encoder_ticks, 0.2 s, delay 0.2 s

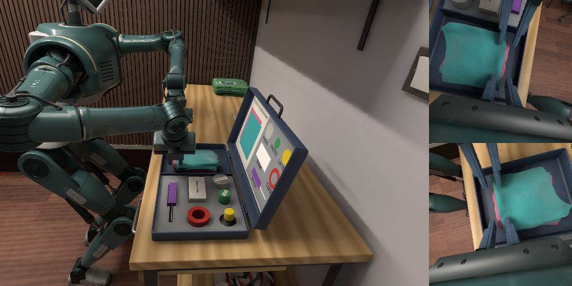R joints 56 86 -63 113 -69 72 -68, 369 -322 44, 2 47 -88, 100 -1 2, 20. L joints 99 -9 -107 85 -81 44 1, 369 -225 46, 2 -48 -88, -100 1 -3, 20. Torso joints 296. Base. Camera 375 -997 474, 14 87 -47, 99 -11 8
2689,3023,1333,3334,1257,2868,1273,20,3179,1947,830,3018,1127,2547,2063,20,296,0,0,2048

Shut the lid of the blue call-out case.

2738,3065,1393,3339,1304,2950,1271,20,3247,2002,884,3085,1161,2599,2067,24,296,0,0,2048
